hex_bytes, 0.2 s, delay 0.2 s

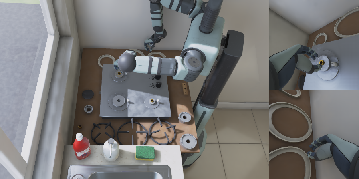R 190 1393 1336, 12 98 -12, -72 17 67, 13, tips 13 27 104, 20 51 105, 5 53 105, -8 34 55. L -8 1330 1090, -4 100 -1, 73 2 -68, 25, tips 12 -21 104, 20 -58 105, 6 -59 105, -8 -34 55. Base. Camera 1429, 5 81 58, 100 -6 0

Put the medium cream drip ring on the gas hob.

808800802800800800D4F800800800800800800800800800800800800800800800800800800AFA800800800800800800800800800800800800800800800
